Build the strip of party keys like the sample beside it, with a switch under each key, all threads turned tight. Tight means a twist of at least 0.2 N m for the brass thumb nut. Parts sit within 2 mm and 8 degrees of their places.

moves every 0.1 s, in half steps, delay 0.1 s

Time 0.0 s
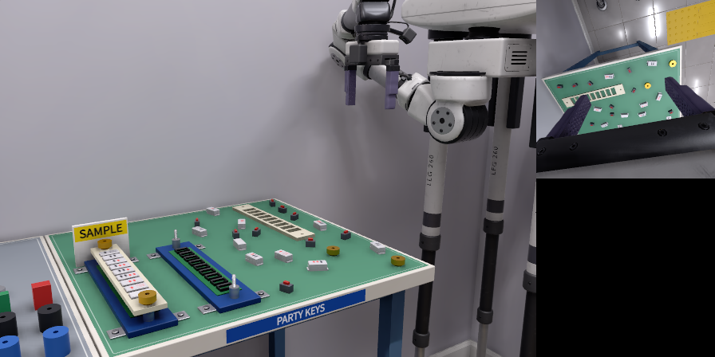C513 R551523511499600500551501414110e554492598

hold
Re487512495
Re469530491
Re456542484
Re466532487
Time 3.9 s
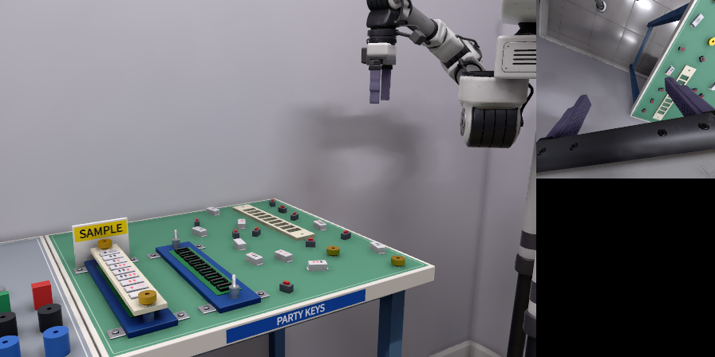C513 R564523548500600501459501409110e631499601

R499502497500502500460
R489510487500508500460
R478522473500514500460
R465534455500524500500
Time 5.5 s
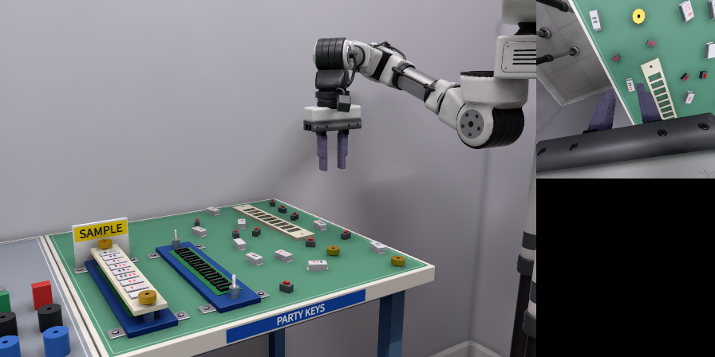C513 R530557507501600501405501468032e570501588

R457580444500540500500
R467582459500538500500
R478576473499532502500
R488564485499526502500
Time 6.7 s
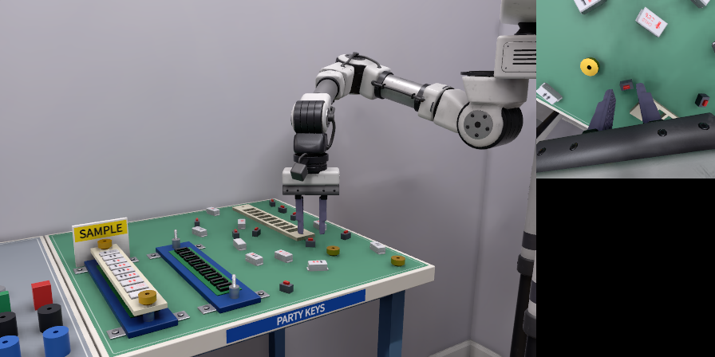C513 R519585494500600500401500512032e553508576

R498514499
R498522499
R498524499
R500520500
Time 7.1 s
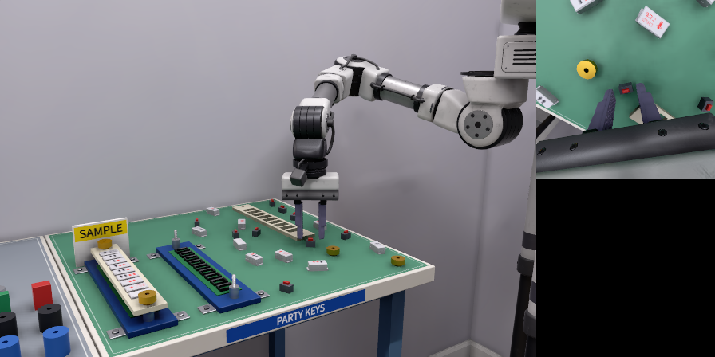C513 R519588493500600500401500512032e552509575

R500512500
hold
hold
R499500502500500500492
hold
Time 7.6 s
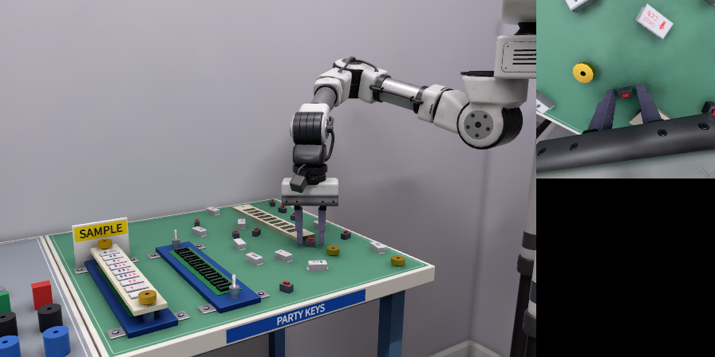C513 R519591493500600500401500512032e551510575

hold
hold
R501500498500500500492
hold
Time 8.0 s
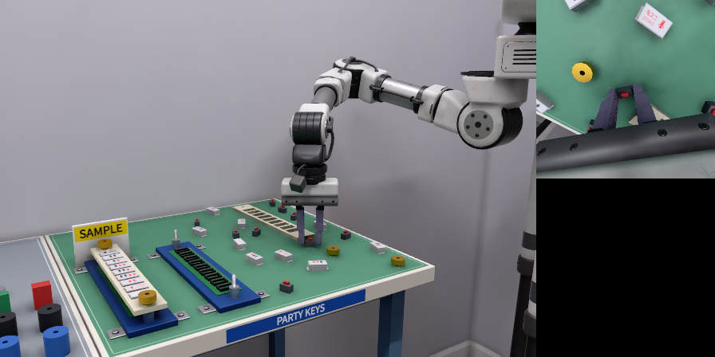C513 R519591494500600500401500512024e551510575

R500500500500500500492
hold
hold
hold
R500484500
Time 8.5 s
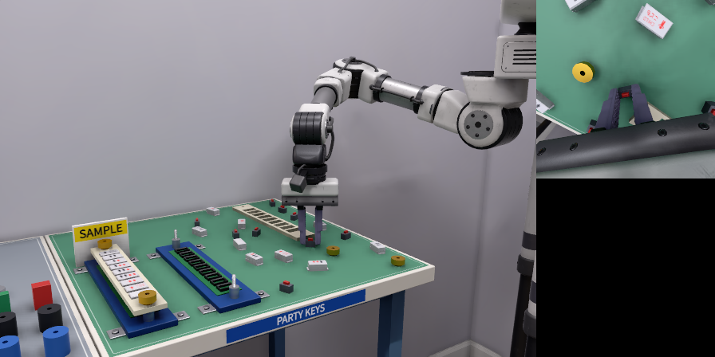C513 R519591493500600500401500512019e551510575

R497466496500498500500
R486458479500490500500
R472460459500482500500
R455472434500476500500
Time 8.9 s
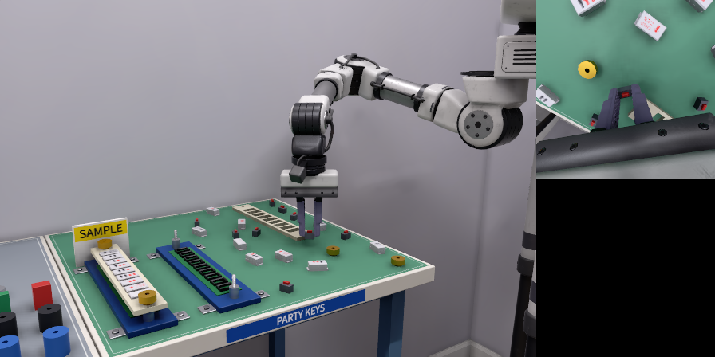C513 R518585492500600500400500509019e551508574

R442484416500472500500
R437496409500470500500
R437500407500470500500
R437502407499470502500
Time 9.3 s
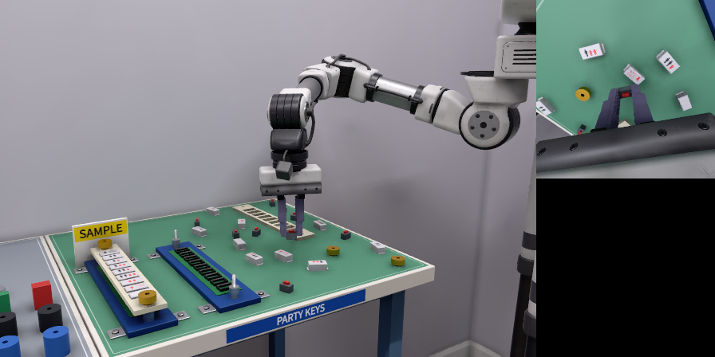C513 R507581476501600500401501490019e540510559

R436502406497470501500
R435504408497470501500
R437504409499470502500
R442506416499472502500
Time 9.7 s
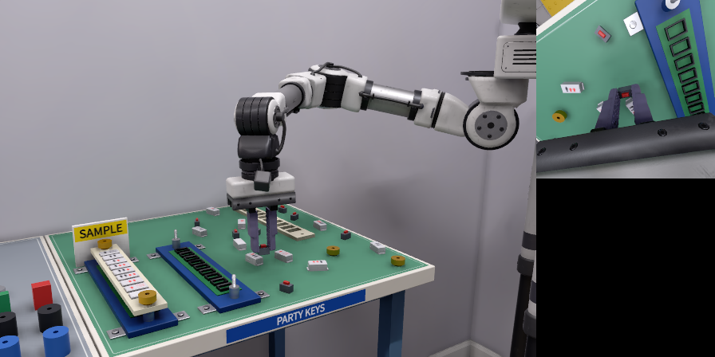C513 R493581456501600500405501468019e531515538

R448506426499476502500
R459510445499482502500
R471512460499486502500
R483514480499492502500
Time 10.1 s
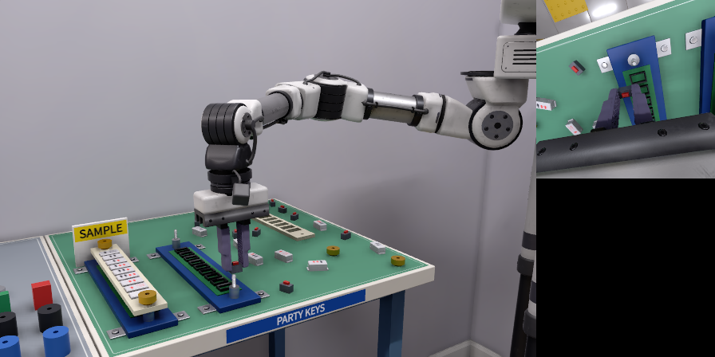C513 R483581441501600500412501452019e528519519

R493514492
R498510499
hold
hold
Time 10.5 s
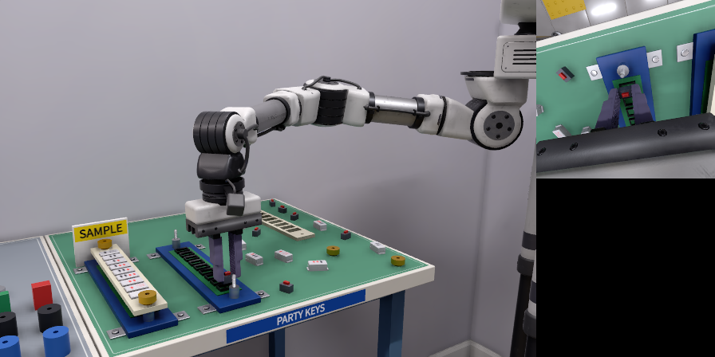C513 R480584438500600500414500449019e528521515

hold
R496500500503500504500
R492502498504500506500
R495504497502500505500
R498504499
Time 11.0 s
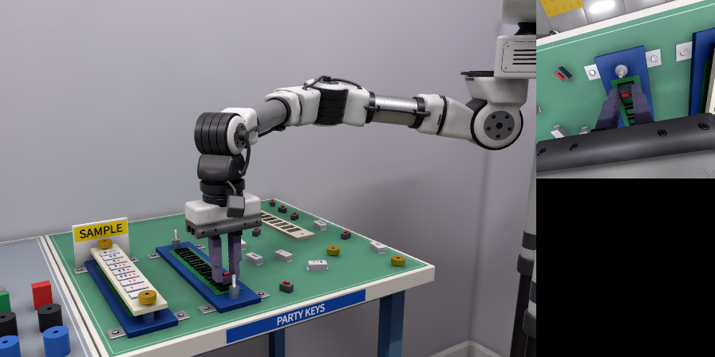C513 R480584438498600501414499449019e528521514

R499508502
R499510502
R500508500
R500506500
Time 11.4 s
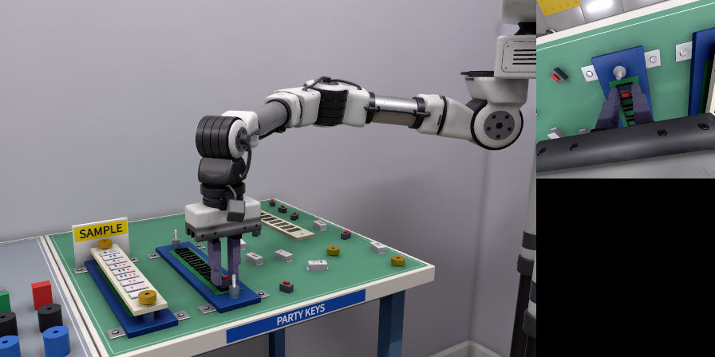C513 R479586438497600501414498449019e528521515

R500508500
R500508500
hold
R500508500
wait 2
R499506502500500500511
R499504502
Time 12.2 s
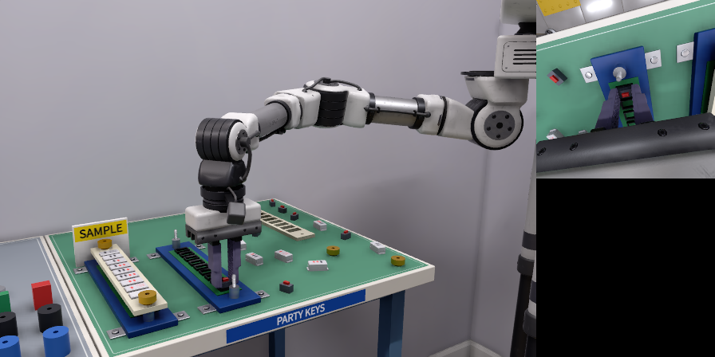C513 R479586438497600501414498449019e528522515

hold
R500502500
hold
hold
hold
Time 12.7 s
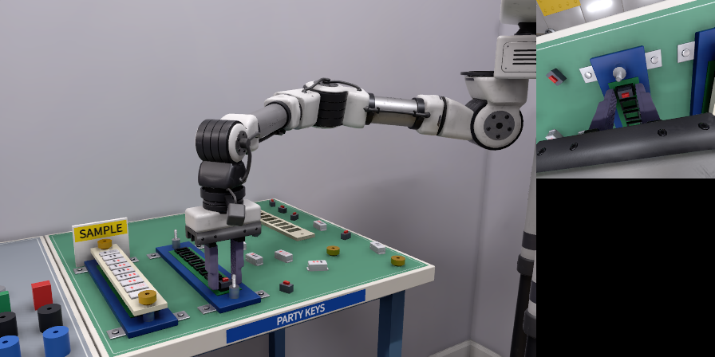C513 R479587438497600501414498449030e528522515

hold
R499482502500502500500
R500468509500504500500
R504468536498514499500
R509480565498526499503
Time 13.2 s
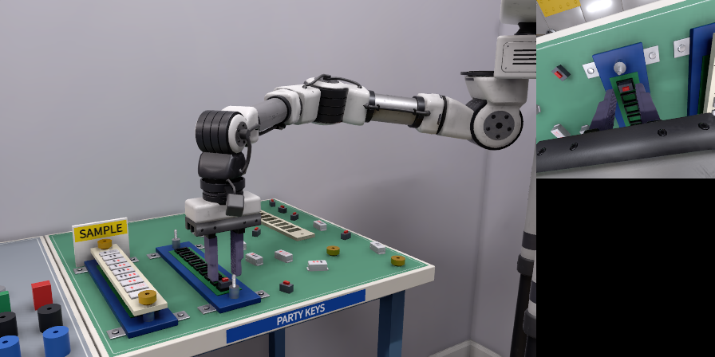C513 R479583439497600501413498451030e528520515

R513490592496538498500
R517494608496544498500
R518498615497546496500
R518498615497546496500
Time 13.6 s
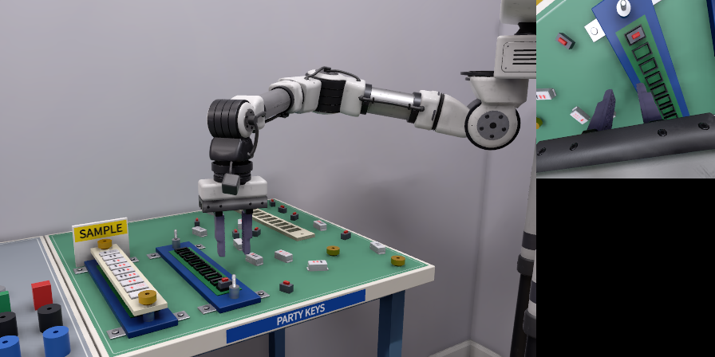C513 R482581459497600499403497477033e530516534

R516498614496544498500
R516498614498544499500
R518498615496546498500
R518500615496546498500
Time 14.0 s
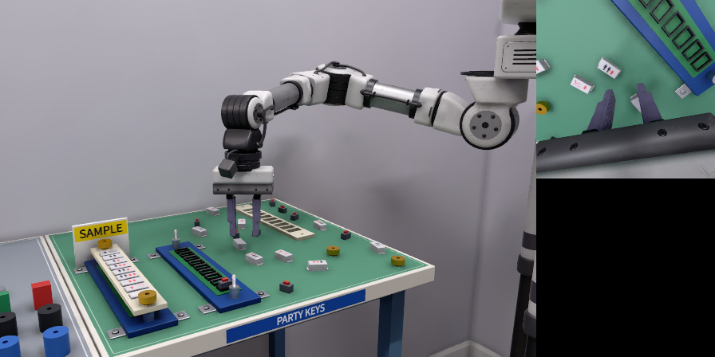C513 R486581483498600497400498510033e538513556

R515500616497546501500
R516500614497546501500
R516498614497546501500
R516500614496544500500
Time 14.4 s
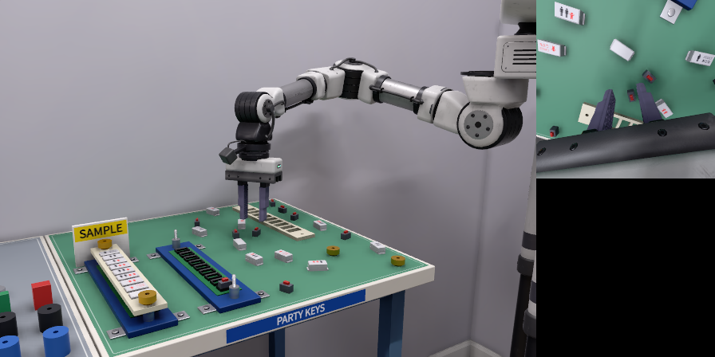C513 R490581508496600495409498542033e551511575

R515500616497544501500
R518500615497544501500
R518500615497546501500
R516500614497546501500
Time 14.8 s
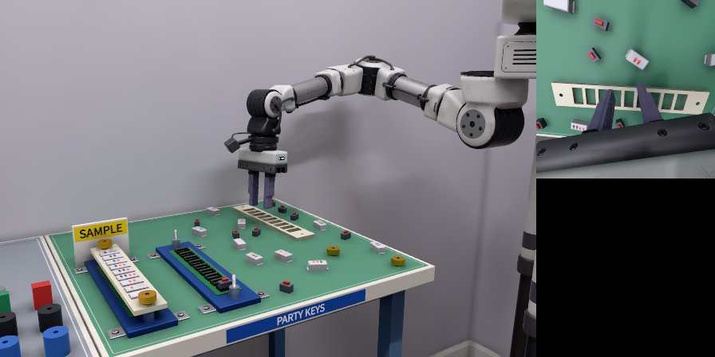C513 R494581532493600494428499569033e567509589

R515500616497546501500
R514502613499544502500
R514506604498540504500
R512510587498536504500
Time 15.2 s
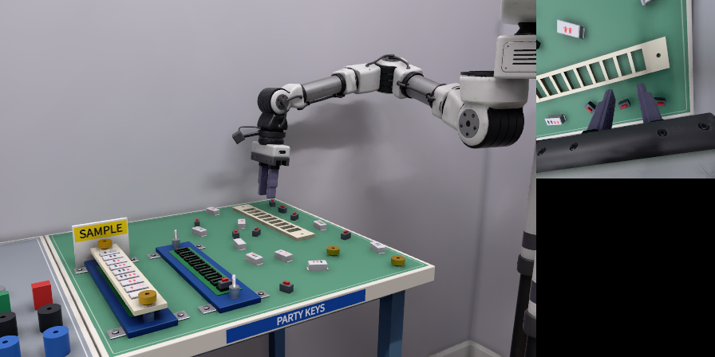C513 R497581556489599495454500589033e582509598

R509516565499528502500
R506520546500520500500
R502520526500514500500
R501516512500508500500
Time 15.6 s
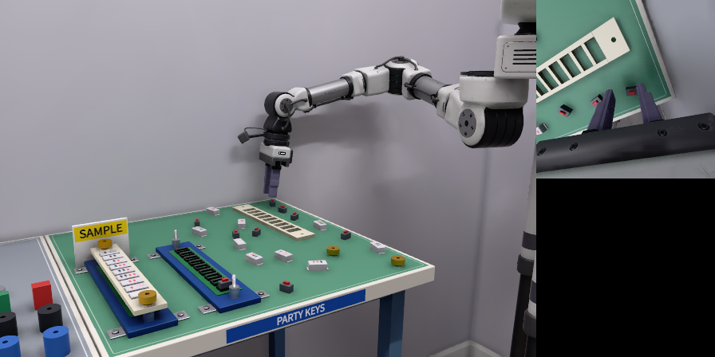C513 R499585569487599496471500596033e590510601

R501510503502504501500
hold
R500500500500500500500
hold
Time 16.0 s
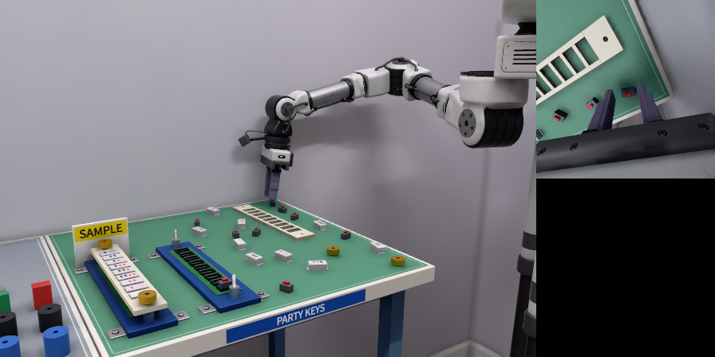C513 R499586570487599497474500597033e591510601

hold
R502502501500502500500
R504502502
R504506505500504500500
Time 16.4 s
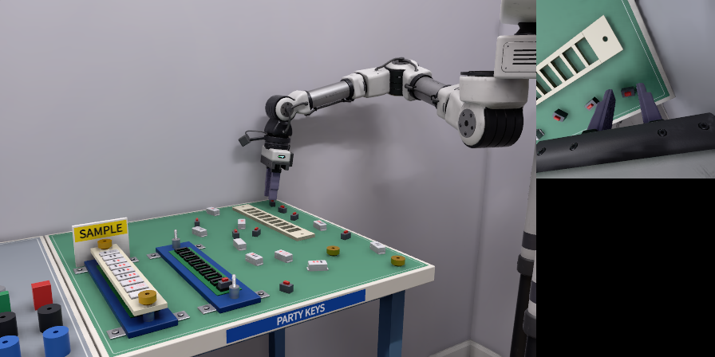C513 R499586570487599496475500597033e591511601

R504508505
R504512502500502500500
R500514500
R498514499
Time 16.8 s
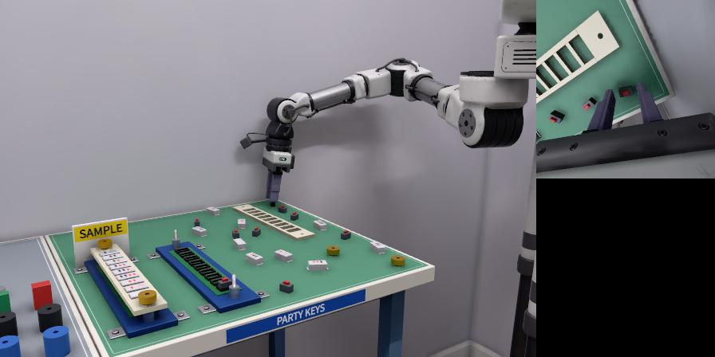C513 R500588571487599497476500597033e592511602

R500510500
hold
hold
R500500500500500500492
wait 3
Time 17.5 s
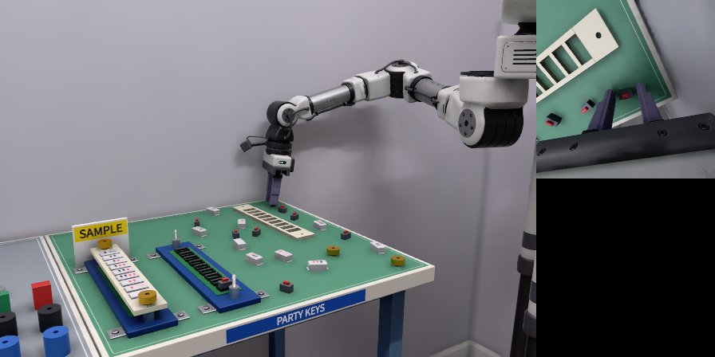C513 R500590571487599497476500597033e591512602

hold
R500500500500500500492
hold
R500500500500500500492
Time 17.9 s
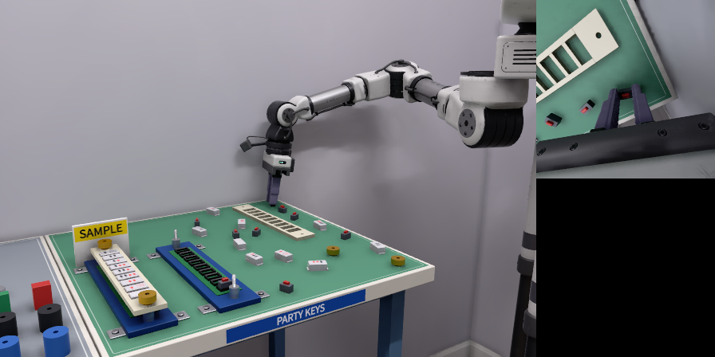C513 R500590571487599497476500597019e591512602

hold
hold
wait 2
R500482500
R500466496500504500500
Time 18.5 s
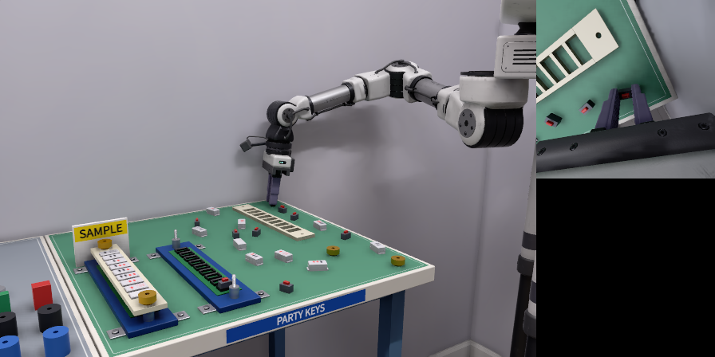C513 R500590571487599497476500597019e591512602

R496456473500512500500
R491458448500518500500
R485470420500524500500
R481484401500530500500
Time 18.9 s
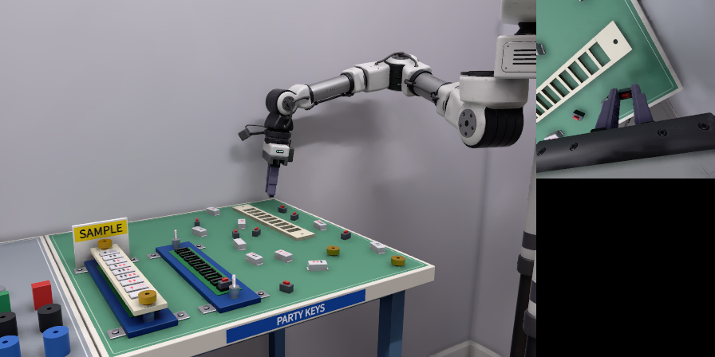C513 R499581563486599498486500599019e590507600

R481494389501532498500e431494467
R479498388500532500500e427512467
R482502387500532500500e425510462
R482500387500532500500e423494449
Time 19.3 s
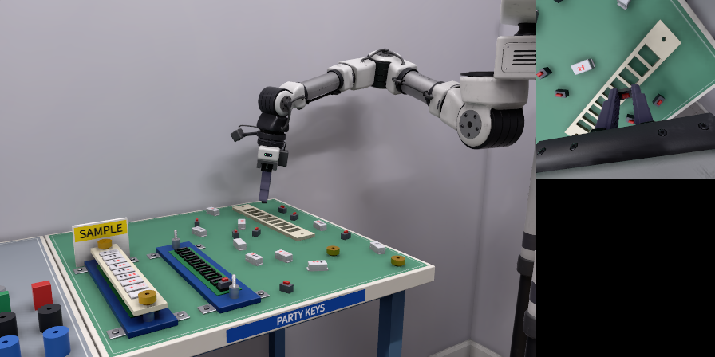C513 R494580540485599501508500600019e576505593

R482500387500532500500
R479500388500532500500
R479502388500532500500
R479502388500532500500
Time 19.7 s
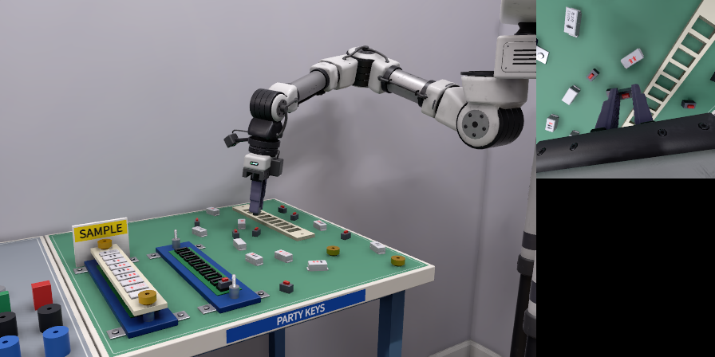C513 R490580516486599504531501595019e560503581

R481502389500532500500
R481500389500532500500
R479500388500532500500
R481502389502532501500
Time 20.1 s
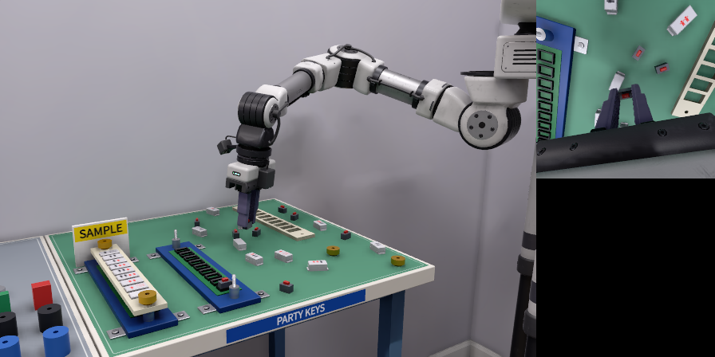C513 R485580493486599507552501585019e545503564

R482502387502532501500
R480502386502532501500
R479502388500532500500
R480502391499532502500
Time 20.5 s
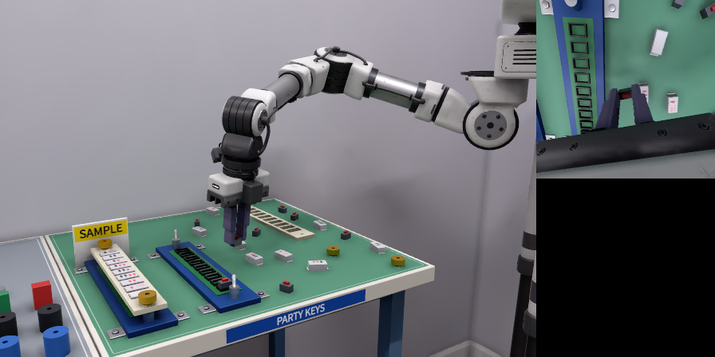C513 R481580469488599511571501571019e535505541

R481504401501528503500
R484506413502524501500
R487508433500520500500
R492510451500514500500
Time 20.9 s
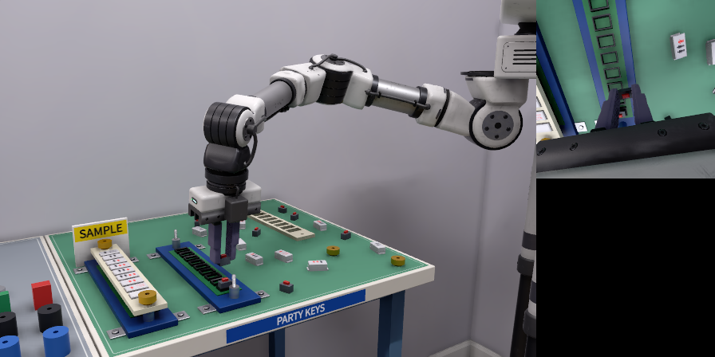C513 R477581449490599513583501555019e530509519

R496514473499508502500
R498514490
R498508499
R500502500500500500500
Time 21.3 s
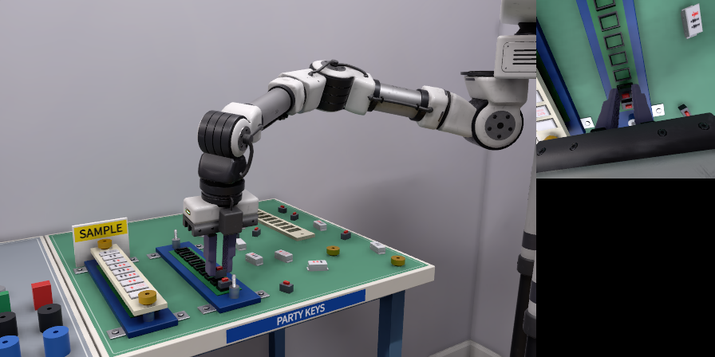C513 R476583444490599513586502551019e530512512

R500500500
hold
hold
R500506500
R498510499
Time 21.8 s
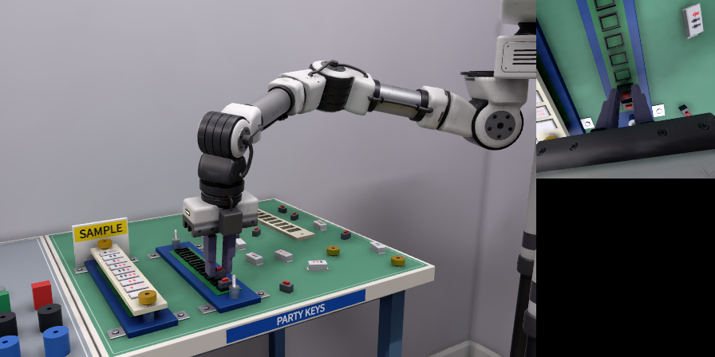C513 R476583444490599513586502551019e530512512

R498512499501500498500
R499510502
R502508501
R500508500
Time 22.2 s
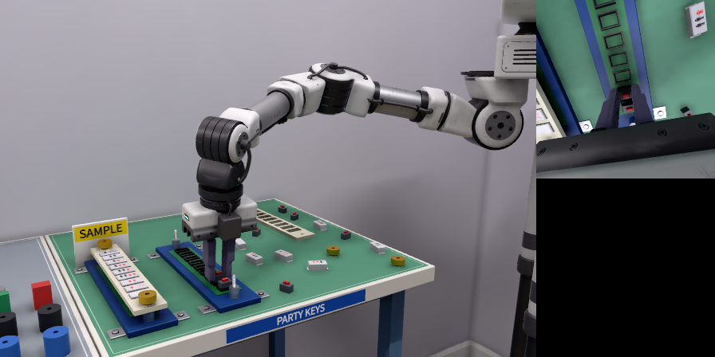C513 R476586444491599513586501551019e529514511

R500506500
R500510500
hold
hold
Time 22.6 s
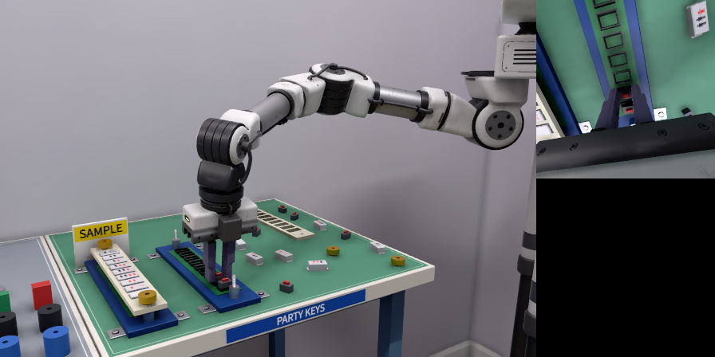C513 R476586444490599513586502551019e529514511

R500506500500500500511
R500504500
hold
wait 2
R500498500
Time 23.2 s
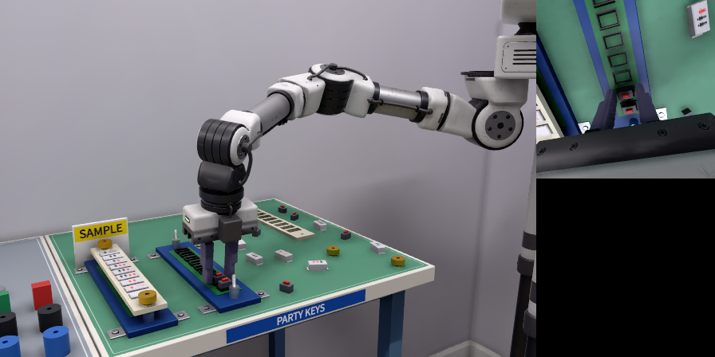C513 R476586444490599513586502551030e529514512

hold
hold
hold
R499484502500498500500
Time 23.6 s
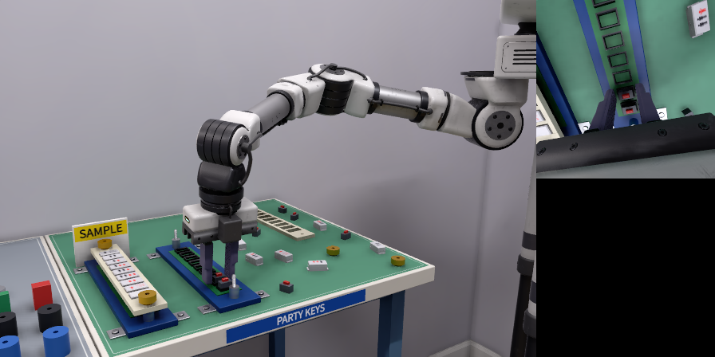C513 R476586444490599513586502551030e529514512

R501468507500494500500
R502468530496480498500
R502482557495466497503
R502490584494454495500
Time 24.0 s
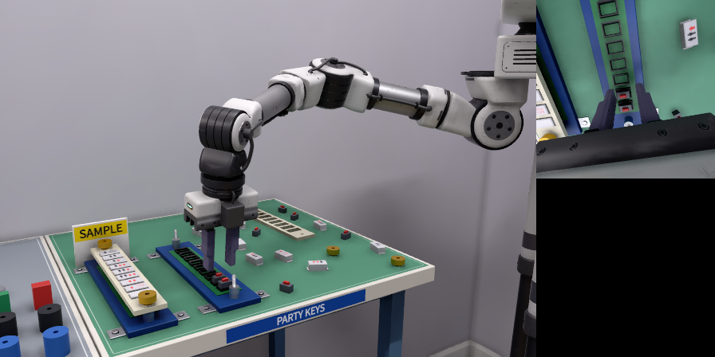C513 R476581448490599511581502559030e530511515

R504494597494444495500
R506496602494440495500
R506498602496440494500
R506498602496442494500
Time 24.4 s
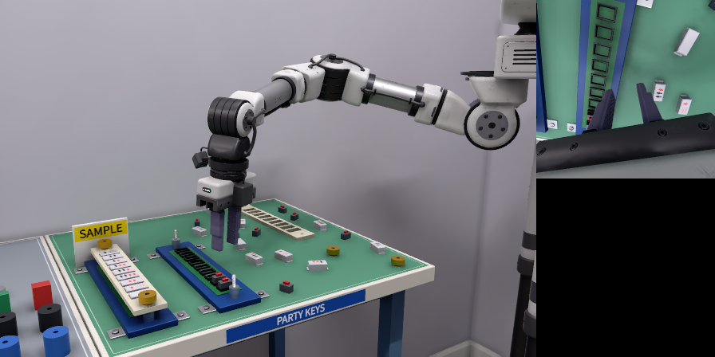C513 R477580468490599504551501586033e532509537

R505500604496440494500
R505500604497440492500
R504500601499442493500
R504504592499446493500
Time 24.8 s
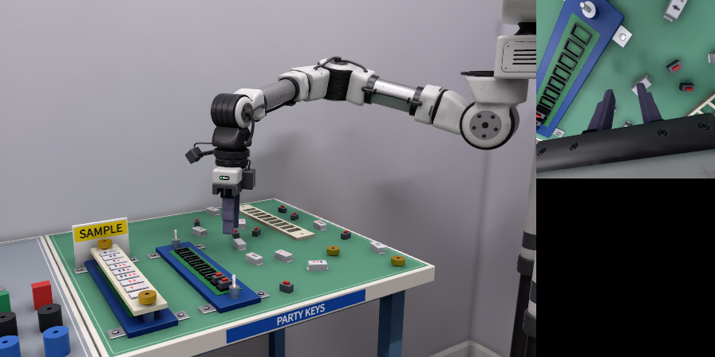C513 R479580490495600500511500599033e539510556

R504508581498452495500
R503512560500462496500
R503514542502472496500
R502516523501482498500
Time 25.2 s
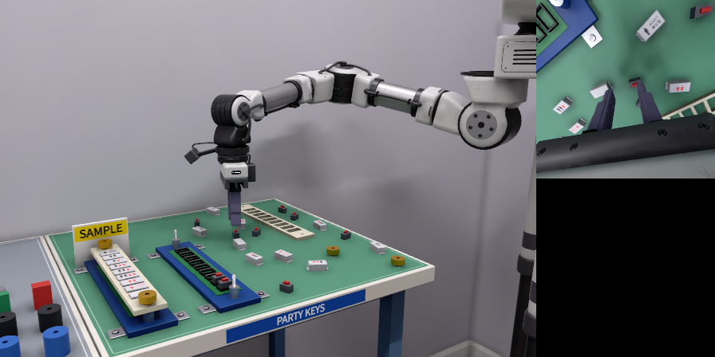C513 R480582505499600500480500598033e544513567

R501514512500490500500
R500508504
hold
hold
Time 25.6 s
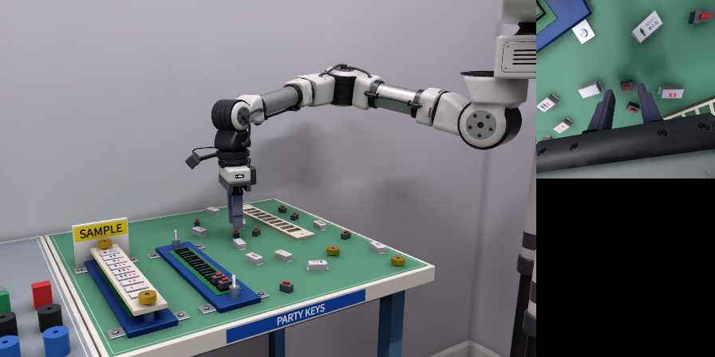C513 R480585508500600500473500596033e545515569

R499506502
R498514504500504500500
R499522502
R499524502
R500518500
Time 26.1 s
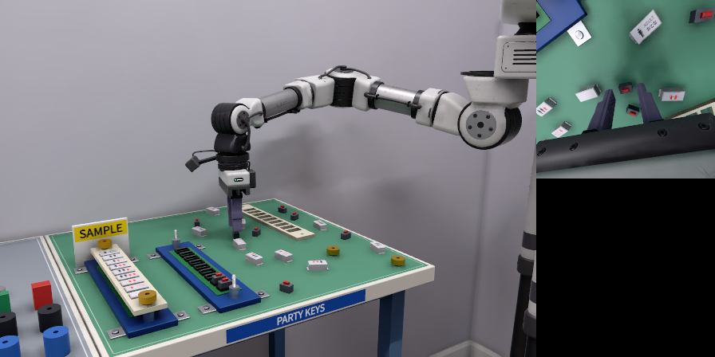C513 R480587508500600500475500597033e545516569

R498512499
hold
hold
R500500500500500500492
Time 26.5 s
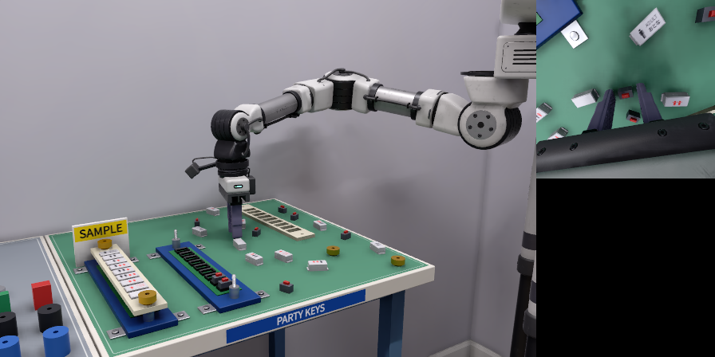C513 R479590508500600500475500597033e545517569

hold
hold
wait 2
R500498500500500500492
hold
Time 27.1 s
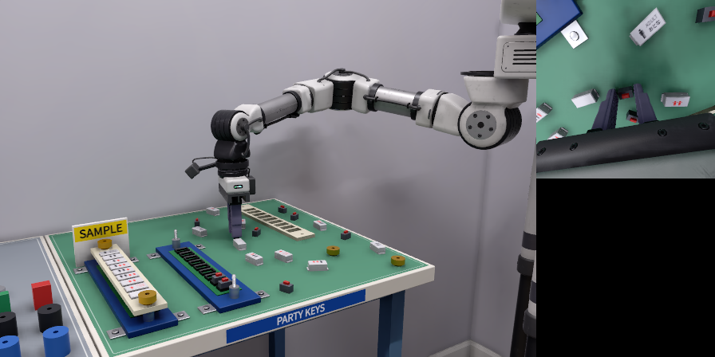C513 R479590508500600500475500597025e545517569

R500500500500500500492
hold
hold
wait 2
R500482500500502500500
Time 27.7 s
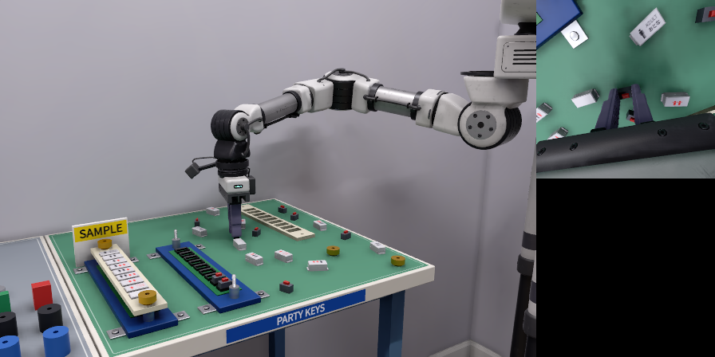C513 R479590508500600500475500597019e545517569

R500466496500506500500
R498458479500520500500
R495462457501534498500
R494472429503546499500
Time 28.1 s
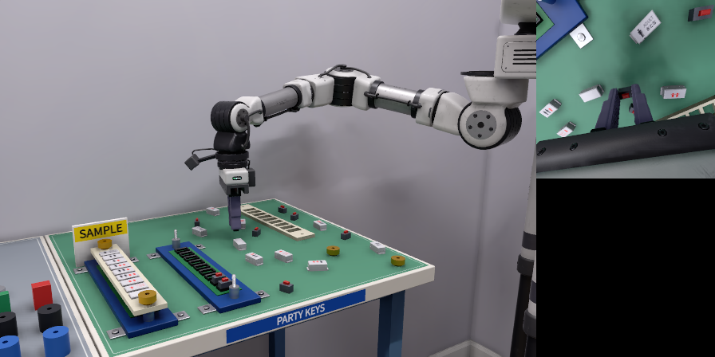C513 R479584506500600499481500598019e545514568

R492484410502554501500
R490494401502558501500
R490500401500560500500
R491502399500560500500
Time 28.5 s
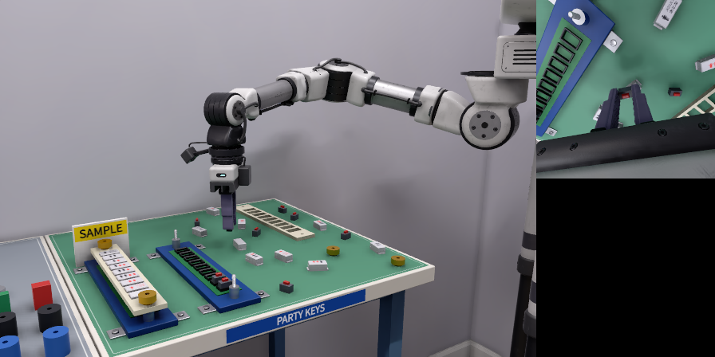C513 R477580489499600500518500598019e538511556

R490502401500560500500
R490502401502560501500
R489502402502558501500
R492502410502554501500
